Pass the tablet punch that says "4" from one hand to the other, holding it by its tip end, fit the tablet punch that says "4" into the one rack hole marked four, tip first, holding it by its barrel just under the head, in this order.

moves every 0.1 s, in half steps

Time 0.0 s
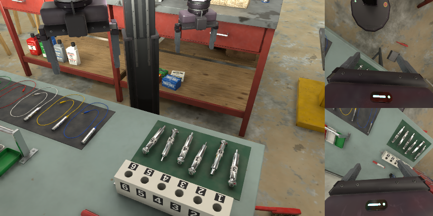C540 R462568365500600500598500522110e409474412 L528600451500600500598500522110e546560539

R500498502 L500500502
hold
Le480502500
Le470502501
L499500494500500500460e473506493
L497506474498504500460e479514472
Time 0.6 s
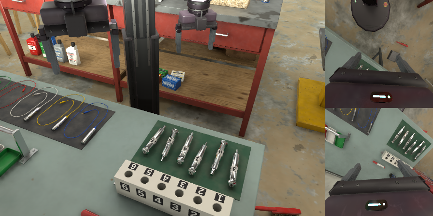C540 R462568365500600500598500522110e410474412 L528601451500600500598500522096e542560539

L497512449496508502460e475522453
R502500502 L495520429494512503460e467524434
L491524415494514503462e468524424
L490526408492514501500e481520417
L492530409490516501500
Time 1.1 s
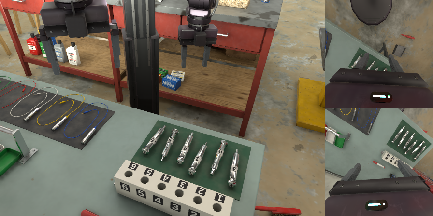C540 R462568365500600500598500522110e410474412 L526607430498600495599503511051e535566521

L493532411490518503500
L493536411490520503500
L491540411488522501500
L493544415486524501500
L494550421486524501500
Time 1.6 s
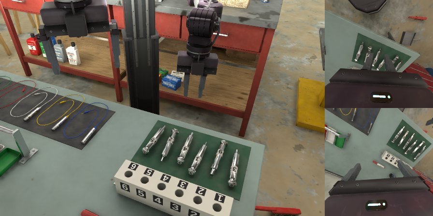C540 R462568365500600500598500522110e409474412 L524618404495599486599504490032e536568501

L495556431484526500500
L496556445484526500500
L498552466484524500500
L500544482486520499500
L503532494490514499500
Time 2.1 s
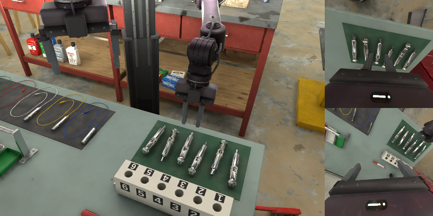C540 R462568365500600500598500522110e409474412 L522631391491597476595502469032e543566492

L504518500494508499500
L500508502
hold
hold
hold
hold
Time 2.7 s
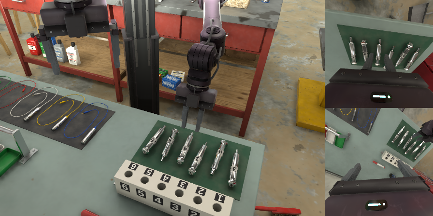C540 R462568365500600500598500522110e409474412 L522635390490596473593500464032e544566492

L502498504
L504496504
hold
hold
L500516504
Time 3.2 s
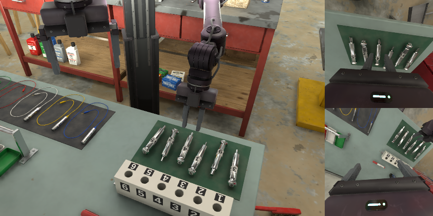C540 R462568365500600500598500522110e409474412 L522635390490596473593500464032e544566492

L500532504
L502538502498502502500
L502538500
L500534502500500500500
L500528502
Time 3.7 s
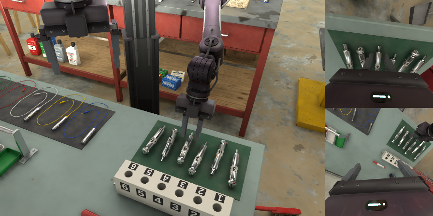C540 R462568365500600500598500522110e409474412 L522646390489596473593500463032e545566490

L500520502
L500512502
L500506502
hold
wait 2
L502498504500500500468
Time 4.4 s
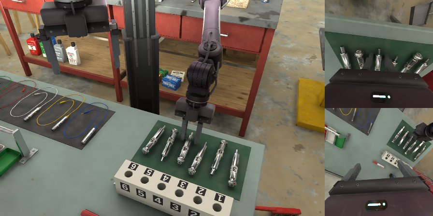C540 R462568365500600500598500522110e409474412 L522649390489596473593500464032e545565488

hold
hold
hold
hold
hold
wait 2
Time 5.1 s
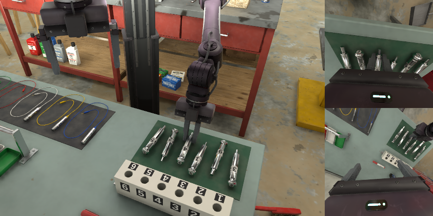C540 R462568365500600500598500522110e409474412 L522649390489596473593500463018e545565488

R519500512499498492460 L500478502
R540502522498496484460 L500454502498500502500
R551502530496496477460 L496436500493502507500
R559504532495494471500 L494430499489502513500
R561506531495492469500 L490422499482502518500
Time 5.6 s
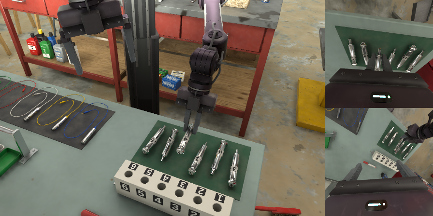C540 R473570370517599498595484526096e403478413 L522637390484594469593503463018e544567494

R560508526495494469460e475524505 L490416499478504522500
R558508524495494469469e477524506 L488418497477504524500
R554508522493494469500e479530506 L486422497477502526500
R550508519493494469500 L484424498477502526500
R546508517493494469500 L482428500477504524500
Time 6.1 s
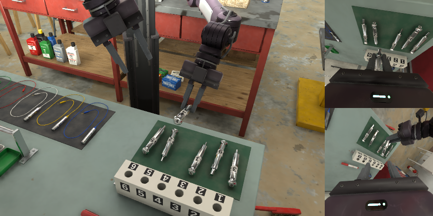C540 R488572376544590495585460533050e396485415 L518615389463579451589516458018e535568502

R545508515493494471500 L480432502477504524500
R541510510493494471500 L480434502477504526500
R539512508493494469500 L480438502477504526500
R536512506491494471500 L478444502477504524500
R530512503493496475500 L482454502482504518500
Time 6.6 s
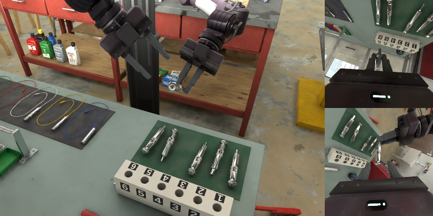C540 R499576378568573493569440541050e391495417 L512597389446557438583525450018e528567505

R528514503494498479500 L485466504486502515500e504500502
R532522501 L492480503491500511500e513502505
R536528500498500496500 L498490504e516502502
R532524499 L502494502498502502500
R522516500
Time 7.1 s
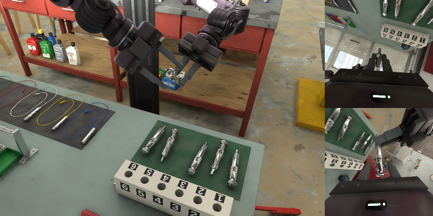C540 R508582377575566492562435543050e395502415 L510593389441548436580528447018e530567506

R512508501 L500496504498500502500
R504502502
R502500504
L500498502498500500500
hold
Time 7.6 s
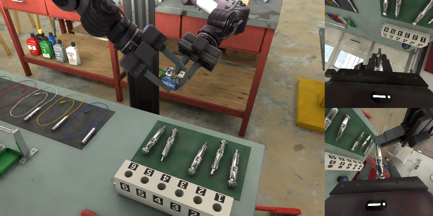C540 R510583377575566492562435543050e397503415 L510592389440548436580528447018e530567506

hold
R500498502
hold
R500496504e504490496
R499496506e504490496
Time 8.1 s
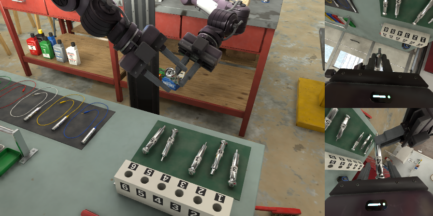C540 R509583377575566492562435543050e397502415 L510593389440548435580528447018e530567506

Re506500497
hold
hold
hold
R502498502500500500460
R504500502500500500460
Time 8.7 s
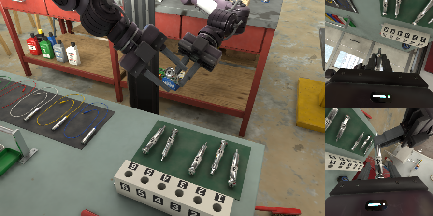C540 R509583377575566492562435543050e397502415 L510593389440548435580528447018e530567506

R504500504500500500460
hold
R500498502
hold
hold
hold
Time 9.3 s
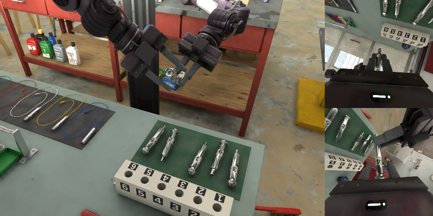C540 R510583378575566492562435543046e398502414 L510593389440548435580528447018e530567506

R500498502500500500461
hold
hold
L502498502500500500527
hold
R502498504 L502498504
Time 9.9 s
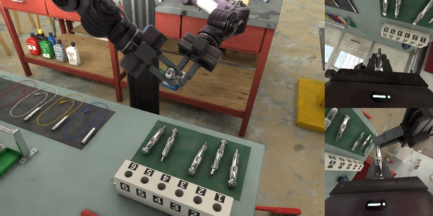C540 R510583377575566492562434543019e397502414 L510593389440548436580528447018e530567506

hold
hold
hold
hold
L500498502
L507492511
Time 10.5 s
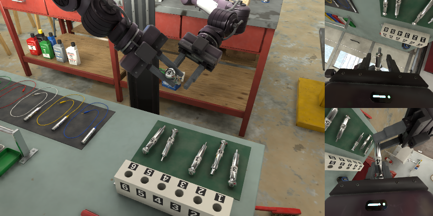C540 R510584378575566492562435543019e398502414 L510592389440548436580528447045e530567506

L522482524
R497498492496500500500 L538476538
R493502469492500501500 L553470546e544502523
R488510444486500502500 L561470549e573502532
R486516426477498504500 L564472545e587496535
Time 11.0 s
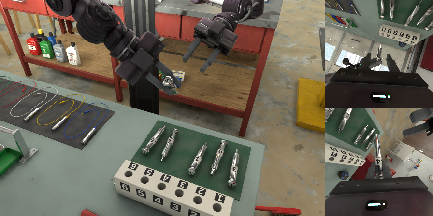C540 R508585368574566486563440549019e399503414 L523585400441548435580528447045e539568513

R483520414471498505500 L560476541e589490536
R481522410469500505500 L555478534e585484533
R481526415467500507500 L545484527e573480528
R482526426467498509500 L534488520e560480520
R484526438467498509500 L522494516e541484512
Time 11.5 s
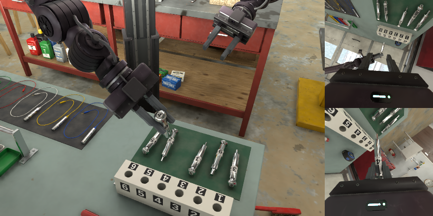C540 R504592346571564470565459564019e407506411 L535581407441548436580528447045e561563523

R489528449467500509500 L513496509e520494504
R492532461467500511500 L506496505
R495532473466500513500
R498534486468502513500
R502534496470502513500
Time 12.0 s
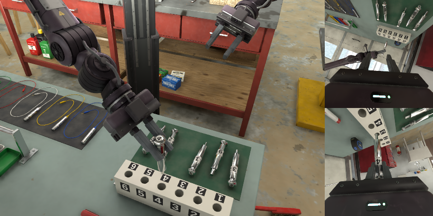C540 R502603335563558449568491573019e414514411 L537580408440548436580528447045e563562524

R504528502477500510500
R503522506487500505500
R498514502
R498508502498500502500
hold
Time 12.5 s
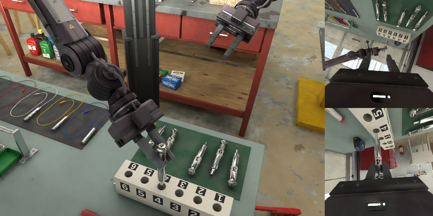C540 R503608335561556444568500574019e417518412 L537581408440548436580528447045e563562524

R498500504
hold
R500498504
hold
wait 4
L496500504
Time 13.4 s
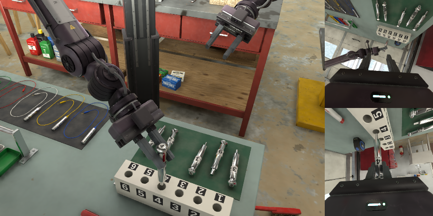C540 R503608335561557444568500574019e418519412 L537581408440548436580528447045e563562524

hold
L498498502
hold
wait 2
R498500502
R498506502
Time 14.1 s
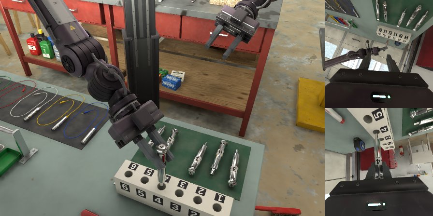C540 R503609335561557444568500574019e418519412 L537581408440548436580528447045e563562524

R498508502498500498500
R500508502
R500506502
R500506504
R498506504
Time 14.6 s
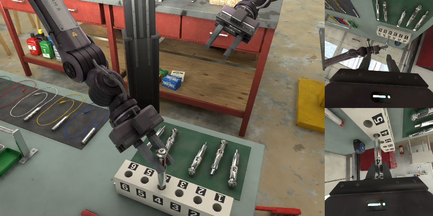C540 R503612335561556444568500574019e419522413 L537581408440548436580528447045e563562524

R498508502e516506500
R498508502
R498506502
R500506504
R500506504
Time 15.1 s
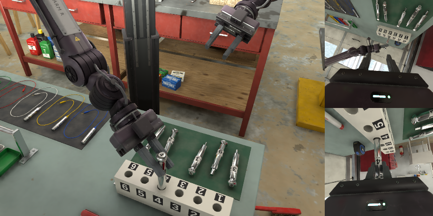C540 R503615335561556444568500574019e421523414 L537581408440548436580528447045e563562524

R498508502
R498508502
R498510504
R500510502
R500506502
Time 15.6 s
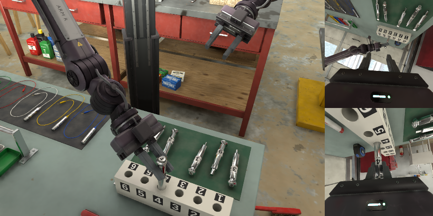C540 R503618335561556444568500574019e423526415 L537581408440548436580528447045e563562524

R498506502
R498506504
R498506504
R498508502
R500508502
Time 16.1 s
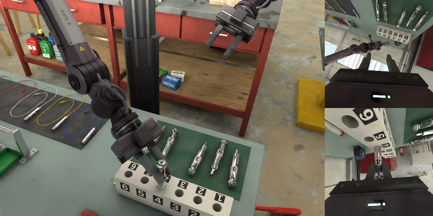C540 R503621335561556444568500574019e425529416 L537581408440548436580528447045e563562524

R498506502
R498506502
R498508504
R498508504
R500506502
